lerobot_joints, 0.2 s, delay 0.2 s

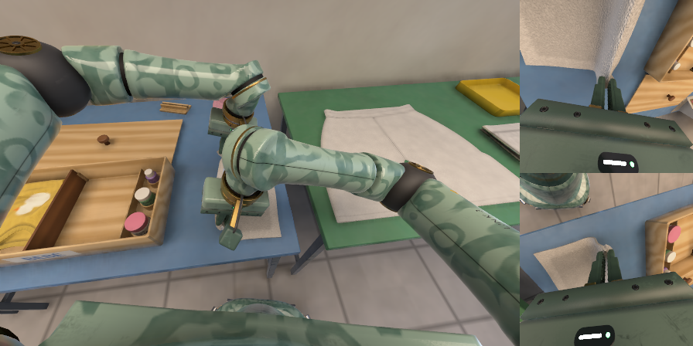R joints 72 6 -74 118 105 -112 -50, 318 94 107, -7 36 -93, -16 92 36, 6. L joints 106 17 -105 89 -133 119 39, 524 130 103, 3 36 -93, -16 92 35, 7. Torso joints 261. Base. Head 4 54. Camera 172 6 486, 59 4 -81, 7 -100 0
{"right_j1.pos": 72.4, "right_j2.pos": 6.3, "right_j3.pos": -73.7, "right_j4.pos": 118.1, "right_j5.pos": 105.1, "right_j6.pos": -112.5, "right_j7.pos": -50.3, "right_grip.pos": 6, "left_j1.pos": 106.4, "left_j2.pos": 17.4, "left_j3.pos": -105.0, "left_j4.pos": 88.7, "left_j5.pos": -133.4, "left_j6.pos": 118.6, "left_j7.pos": 39.0, "left_grip.pos": 6, "t1.pos": 260.7, "forward.pos": 0.0, "left.pos": 0.0, "turn_left.pos": 0.0, "pan.pos": 4.0, "tilt.pos": 53.9}

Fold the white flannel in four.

{"right_j1.pos": 66.5, "right_j2.pos": 13.2, "right_j3.pos": -68.8, "right_j4.pos": 123.1, "right_j5.pos": 103.4, "right_j6.pos": -110.4, "right_j7.pos": -56.2, "right_grip.pos": 4, "left_j1.pos": 107.1, "left_j2.pos": 9.5, "left_j3.pos": -108.0, "left_j4.pos": 83.0, "left_j5.pos": -134.5, "left_j6.pos": 120.9, "left_j7.pos": 38.7, "left_grip.pos": 4, "t1.pos": 261.4, "forward.pos": 0.0, "left.pos": 0.0, "turn_left.pos": 0.0, "pan.pos": 3.8, "tilt.pos": 53.9}
